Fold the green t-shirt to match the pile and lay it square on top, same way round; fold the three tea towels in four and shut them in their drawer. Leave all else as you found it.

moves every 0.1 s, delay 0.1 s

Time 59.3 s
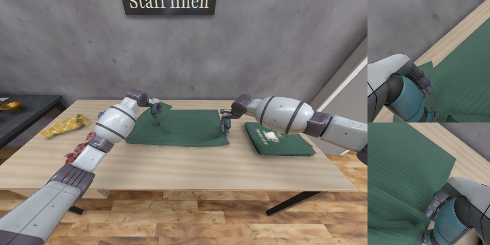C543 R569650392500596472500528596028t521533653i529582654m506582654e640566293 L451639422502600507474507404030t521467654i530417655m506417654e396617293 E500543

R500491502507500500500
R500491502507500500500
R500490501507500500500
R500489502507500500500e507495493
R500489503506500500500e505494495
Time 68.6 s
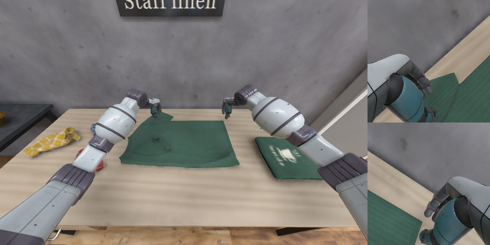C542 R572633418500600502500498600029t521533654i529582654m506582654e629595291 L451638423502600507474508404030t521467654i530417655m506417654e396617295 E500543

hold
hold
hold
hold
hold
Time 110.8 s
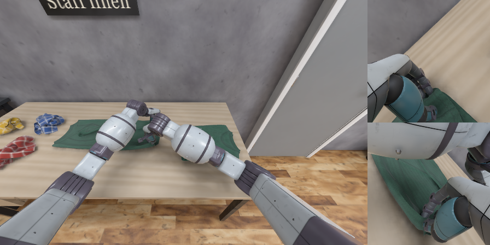C543 R451648369499600501442499582000t524556650i535569653m506566652e569624301 L448656418501600502466502406027t521463652i530417654m506415654e396622288 E500543

Lt500503501i500501500m500502500
L499504498t500498500i500503499
L499505498t501488498i500510498m500505499
L499505498t503476492i499517495m500509496
L499504498t504467487i499521493m500512495
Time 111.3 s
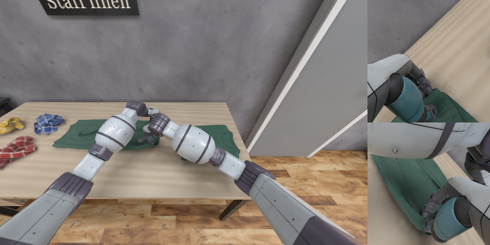C543 R451648369499600501442499582000t524556650i535569653m506566652e569624301 L448657417500600502466502406010t522454650i530425652m506421653e395622288 E500543

Lt503474489i500517494m500510497
L499503499m500508498
L499504498t503476490i500518494m500508498
Lt503475489i499519493m500509497
L499505498t503475489i499521492m501510497
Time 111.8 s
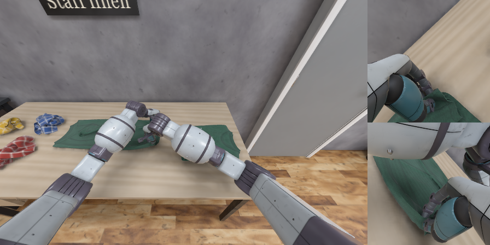C543 R451648369499600501442499582000t524556650i535569653m506566652e569624301 L448657416501600503466503406003t523449649i530426653m506426652e395622287 E500543

Lt503474489i499522492m501510497
L499505498t503474488
L499506498t503473488i500523491m500511496
L499506498t503473487i501523491
L499505498
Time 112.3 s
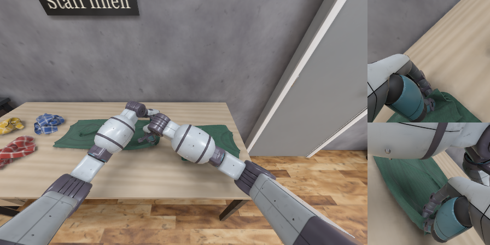C543 R451648369499600501442499582000t524556650i535569653m506566652e569624301 L448657416501600503466503406001t524449650i530426654m506427653e394623287 E500543

Lt502472487i499524491m501511496
hold
Lt501471486i497524490m501511495
Lt501470486m501512495
Li497525490
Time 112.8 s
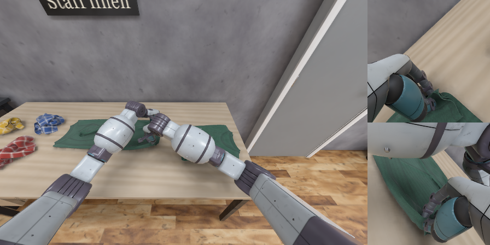C542 R451648369499600501442499582000t524556650i535569653m506566652e569624301 L448657416501600503466503406001t524449651i531427654m506428654e394623287 E500543

Lt502469486i498525489
Li499525489m500512495
Lt503467485i501525489
L499505501t504467484
L499503501i502526489m501512494
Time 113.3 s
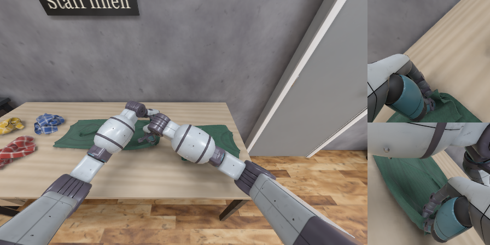C543 R451648369499600501442499582000t524556650i535569653m506566652e569624301 L448656416501600503466503406000t522449651i524427654m506430654e394622287 E500543

R500500501 L498500501499501500500
R500499501 L499495500499502500500
R500498502 L499490501499502500500
R501497500501501500500 L500488501i502528488
R502497500 L501488502499502500500m500512494
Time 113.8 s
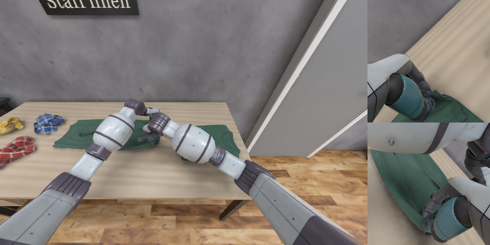C543 R451647369499600501443498582000t524556650i535569653m506566652e569623301 L448653416501600501464502407000t524447651i528426655m507430654e394621288 E500543

R502496499 L502487502
R502495499 L503488502500502500500
R503495499 L505490502500503500500
R504495499 L507491502
R504495499 L508491503500502500500
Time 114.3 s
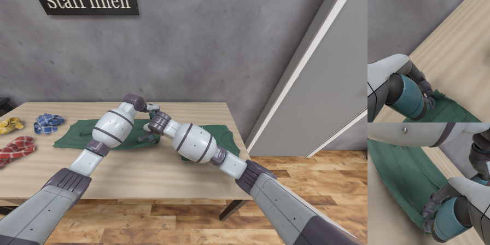C543 R452645368499600502443498582000t524556650i535569653m506566652e570623301 L450647416501600501460501408000t524447651i529426655m506430654e394618291 E500543

R504495498 L507492502
R503496498 L505496501t502470485
R502498499 L503498501500501500500
hold
hold
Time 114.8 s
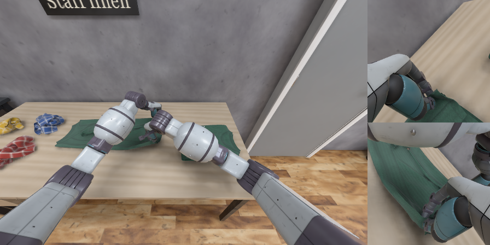C543 R454643368499600502443498582000t524556650i535569653m506566652e571622301 L452644417501600501458502409000t524447651i529426656m506430654e395617292 E500543

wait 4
R502496499 L502495500
R504491499 L505490501500501500500
R507486498 L508485502
R510484497499501500500 L510483502499502500500
R512482497 L512480501
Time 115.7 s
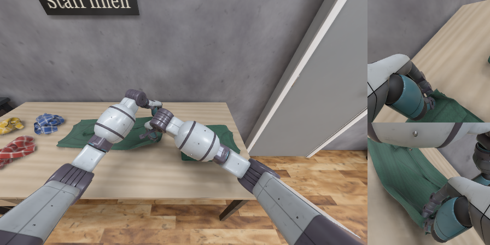C543 R456639367499600502443498582000t524556650i535569653m506566652e573621302 L454640418501600501457502410000t524447651i529426656m506430654e397615295 E500543

R513481497500502500500 L513480501500502500500
R514482496 L514482500500502500500
R515483495 L514483499500502500500
R517485495499501499500e514493502 L515485498
R517487495 L517485497500501500500
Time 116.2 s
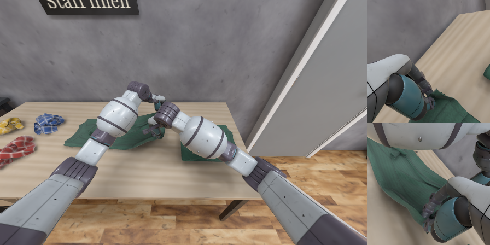C543 R464629365499600502445498583000t524556650i535569653m506566652e579619302 L462630418501600501454501411000t524447651i529426656m506430654e400612299 E500543

R518487495 L519486496
R519488494 L519488495
R521487495 L520488494
R522488494 L522488493
R522490493 L523490493
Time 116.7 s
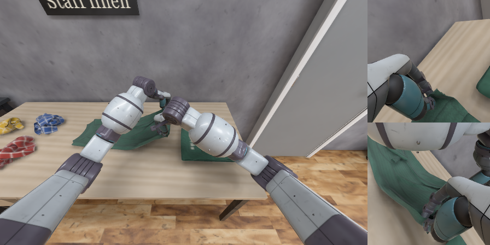C543 R474622362499600501446499584000t524556650i535569653m506566652e588617301 L472623415501600501453502412000t524447651i529426656m506430654e404612302 E500543

R522491494 L523491493
R522492494 L522491494
R522493494 L522493494
R522494494 L522494493
R522495494e522495493 L522495493
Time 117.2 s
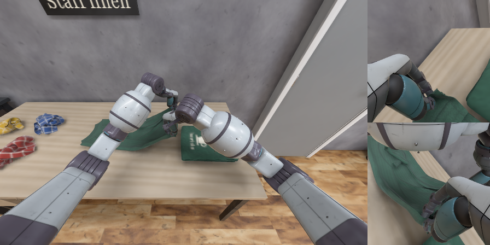C543 R486618359499600501445499584000t524556650i535569653m506566652e598615297 L484618411501600501453501412000t524447651i529426656m506430654e410612305 E500543

R522496494 L523496494
R523495494 L523496494
R523496494 L522496494
R522496494 L523496494
R523497494 L524497493
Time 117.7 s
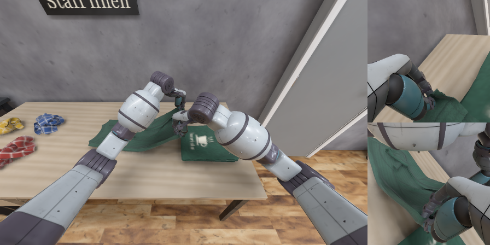C543 R498616355499600501445499584000t524556650i535569653m506566652e609613292 L496616408501600501453501412000t524447651i529426656m506430654e417612307 E500543

R524497494 L523497493
R523497494 L523497494
R523498494 L524497494
R523499494 L524499494
R524499495 L524499495
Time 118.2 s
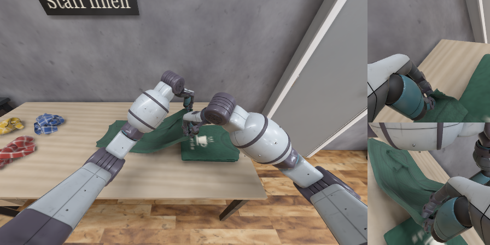C543 R511614352499600501445499584000t524556650i535569653m506566652e620611285 L509615404501600501453501412000t524447651i529426656m506430654e425612309 E500543

R524499495 L523499495e511496505
R523500495 L523500495e505491508
R523500496 L523501496e501488509
R523501496 L523501496e506492507
R524501496 L523500496
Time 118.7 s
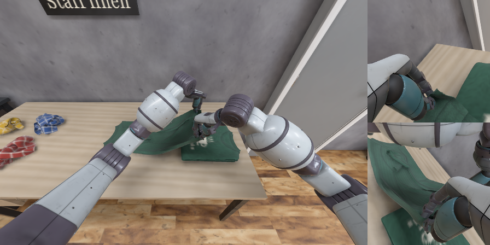C543 R523614350499600501446499584000t524556650i535569653m506566652e632607276 L521615402501600501453501412000t524447651i529426656m506430654e429608313 E500543

R523502496 L523502496
R522502497 L522502497
R519502498 L519501498
R514501499 L514501499
R509501499 L509501500
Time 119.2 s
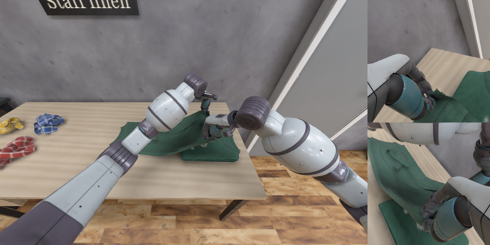C543 R535615348499600501446499584000t524556650i535569653m506566652e640604268 L533615400501600501453501412000t524447651i529426656m506430654e436608314 E500543

L504501500
R501500500
hold
hold
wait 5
R501499496 L499499496
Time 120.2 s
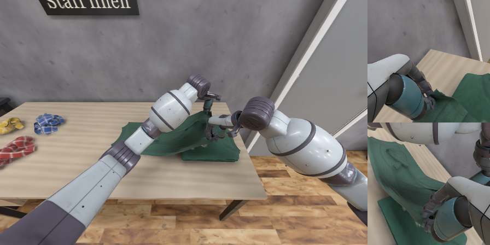C543 R536615348499600501446499584000t524556650i535569653m506566652e641603267 L534616400501600501453501412000t524447651i529426656m506430654e437608314 E500543

R501498491500499500500 L499498490
R502496485 L498496485501499501500
R503495482500499501500 L499496482
R505496481500499501500 L500496481500499500500
R507497481500498500500 L502497481500499500500
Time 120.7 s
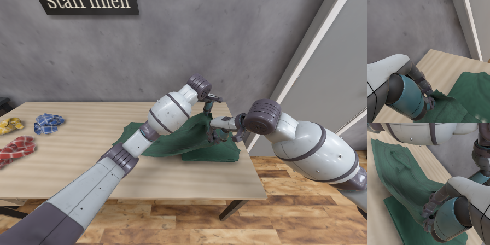C543 R538614340498600501444498583000t524556650i535570653m506566652e645601262 L534614393501600502454502411000t524447651i529426656m506430654e435611312 E500543

R509497483 L504497483500498501500
R511498486500498500500 L506499485
R513499488e517483483 L508500486499499500500
R515500489499498500500e517482482 L510500488499499500500
R516500489499498500500 L512500488500498500500
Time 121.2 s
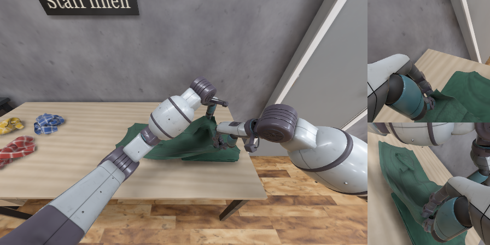C543 R544613333499600501441498581000t524556650i535570653m506566652e653594253 L537613385501600502457502410000t524447651i529426656m506430654e437614310 E500543

R517500490500498501500 L513501489
R516502490500498501500 L514502489500499500500
R515501492500498500500 L513501492
R512501494 L510501494500499501500e506498502
R508501497499499500500 L507501497
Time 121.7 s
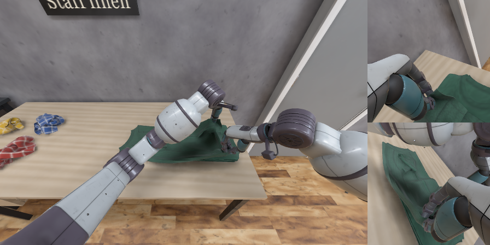C543 R552613328499600502439498579000t524556650i535569653m506566652e661584242 L544614380500600502459502409000t524447651i529426656m506430654e441615310 E500543

R504501499 L504500499
hold
hold
L500500499
hold
hold
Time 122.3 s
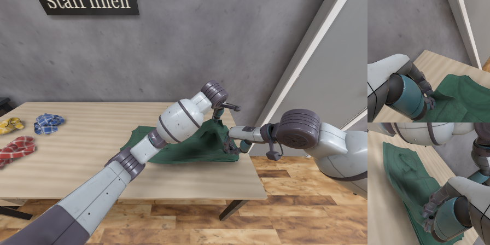C543 R553614328499600501438498579000t524556650i535569653m506566652e662583241 L545614379500600502459502409000t524447651i529426656m506430654e442614310 E500543

hold
hold
R498500504 L500500505
R496500509500501500500 L500500510
R495501514500502500500 L501501515499501499500
R494502517501502500500 L502502518499502499500
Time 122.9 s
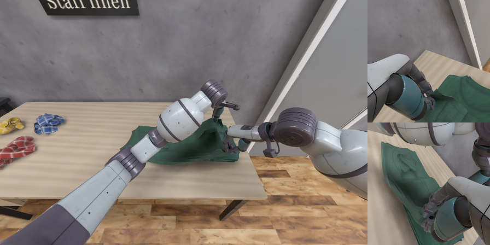C543 R552614331498600501439498580000t524556650i535569653m506566652e659586245 L545614383500600502459502409000t524447651i529426656m506430654e443613311 E500543

R495503518501502500500 L503503519500502499500
R496503518500503500500 L504503520
R498503517500503499500 L504503519500502499500
R500504516501503500500 L505504517
R504506514501502500500 L507506515
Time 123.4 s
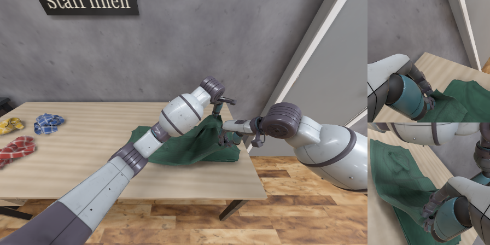C543 R550615341499600501443498582000t524556650i535569653m506566652e654593252 L547616393501600500455501410000t524447651i529426656m506430654e446610313 E500543

R507509512 L509508513501501500500
R509511511500501500500 L510510512
R510513511 L510513512501501500500
R510515510501501500500 L511515510
R510517508501501500500 L512516508
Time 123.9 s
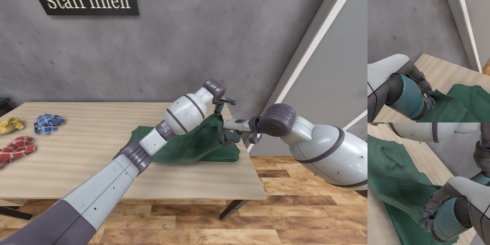C543 R555622347499600502445498583000t524556650i535569653m506566652e654594250 L553622400501600501454501411000t524447651i529426656m506430654e451609314 E500543

R510517505 L511517505500501499500
R510516504 L511516504
R510516503 L510516503e505501499
R510517502 L510517502501500500500
R510517501 L510517501
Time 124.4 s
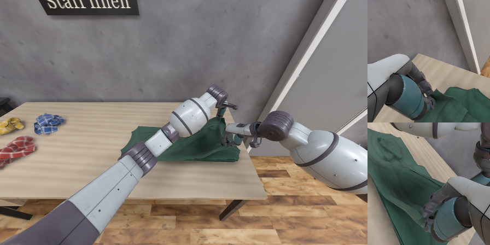C543 R560631349499600502445498584000t524556650i535569653m506566652e655594246 L558631402501600501453501412000t524447650i529426656m506430654e456609313 E500543

R510517500 L511517499e503499501
R510515499 L510516499e497494505
R509513499 L508514499e499496503
R506511498 L505511499
R504508498 L504508498
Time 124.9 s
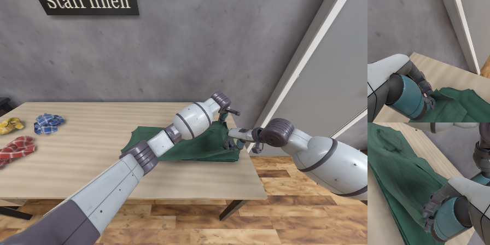C543 R565639349499600502445498584000t524556650i535569653m506566652e657593241 L563639401501600501453502412000t524446650i529426656m506430654e457609314 E500543

R502504499
R501501500
hold
L500500500
hold
R501501500 L501501500
R502503499 L502503500
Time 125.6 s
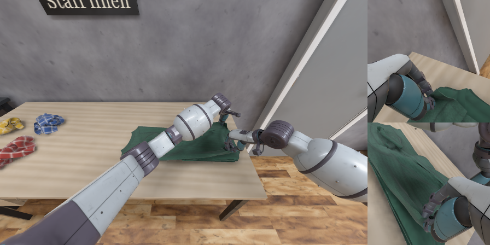C543 R565640349499600502445498584000t524556650i535569653m506566652e657593241 L564640401501600501453502412000t524446650i529426656m506430654e457609313 E500543

R503504499 L504505500e501497502
R503505499 L504506500e499494504
R503506499499501500500 L504506500e498493505
R504508498 L503508500e499495504
R504508498 L503507500e501498502
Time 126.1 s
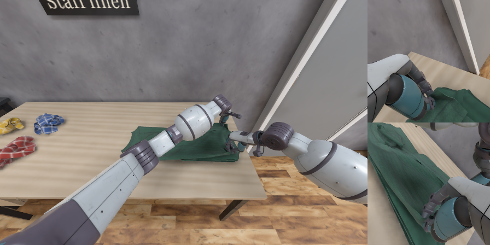C543 R567643348499600501446498584000t524556650i535569653m506566652e658593239 L566643401501600501453502412000t524446650i529426656m506430654e457607315 E500543

R504507498 L503506501
R504506498 L503507500
R503505499 L503506500
R502504500 L502505500
R501504500 L501504500
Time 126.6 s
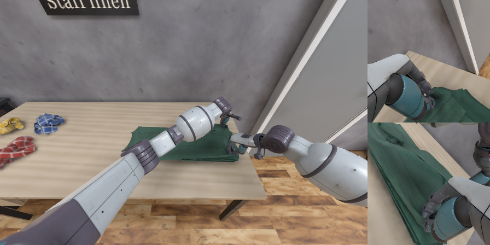C543 R569646347499600501446498584000t524556650i535569653m506566652e658592238 L567646401502600501453502412000t524446650i529426656m506430654e458607315 E500543

hold
R501502500 L501503500
hold
hold
R501501499t503527487i494479491 L501503502500500501500t502471486e499496503
Rt501518492i494483493m500495498 L502503503t501479491i500523491m500509496e499493505
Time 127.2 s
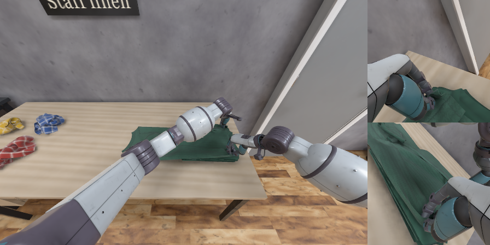C543 R569646347499600501446498584000t524556650i535569653m506566652e659592237 L567646401501600501453502412000t524446650i529426656m506430654e458607315 E500543

R502502498t499499500i495495498m500504501 L502503503t498498499i501509496m500501498e500494504
R502502498t499490503i497501500m500505502 L502503503t497508503i501503499m500499500
R502501499t500484504i497505501m500508502 L502503503t497514503i501498499m500495500e500496503
R502501499i498503501m500505502 L501503503i501499500m500497501e498494504
R502501499t500491501i498507501m500508501 L500504503t498514502i501495500m500494500e499495503
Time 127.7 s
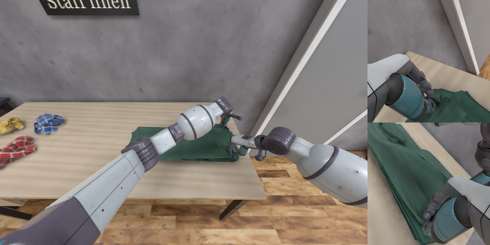C543 R569646346499600501446498584008t522544653i530573654m506573654e659591237 L568646402501600502453502412006t522453652i530426655m506426654e458603318 E500543

R502502499t500499500i499504501m500505501 L500504503i500499500m500499500
R502502499t500498499i499507500m501507500 L501504502t498514501i500497500m500496500
R503501499t500495500i499510500m501510501 L501504502t498517501i500494500m500494500e498495503
R502502500t500491500i499514500m501513500 Lt499520500i500491500m500491500e497495504
R501501501i500513500m500512500 L499503501t500522500i500490500m500491500
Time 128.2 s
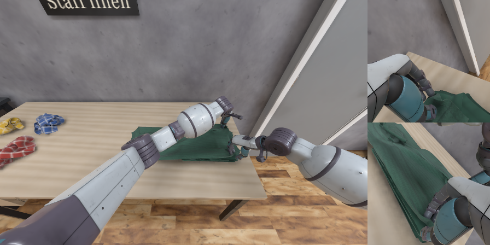C543 R570646345499600501446498584025t521537653i529582654m506582654e660590236 L569646404501600502453502412026t520466653i530420655m506419654e458600319 E500543

R500498501 L499500500t500517500e497497502
R500493501 L499496500t500513500e495493504
R500487501i501501500m499501501 L499489500t500506500e495491505
R500481500i501496500m499496500 L499482499t501499500
R500475499i501494500m500494500 L500474499t501490501
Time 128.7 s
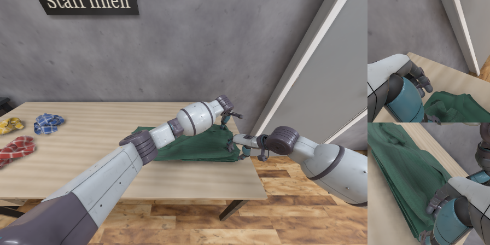C543 R570642345499600501446498584040t521531653i529592654m506592655e661587236 L568643404501600502453502412053t520485653i530412655m506412655e456597321 E500543

R500474499i500495500m500494500 L500473499t501488501
R500477500i500497500m500497500 L500476500
R500482501 L500482500t500495500
R500490500 L500490501
R500497500
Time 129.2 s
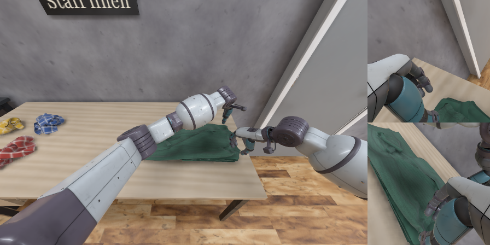C543 R570630345499600501446498584034t521531653i530585654m506586654e662583237 L568631403501600502453502412041t522473653i530412655m506412655e456593323 E500543

hold
hold
R500498501t500499500i500501500m500501500 L491499498t500498500i500502500m500502500
R499496503 L482497496t500497500m500501500
R496493505 L471495494t501489498i499507499m500504499e470502500
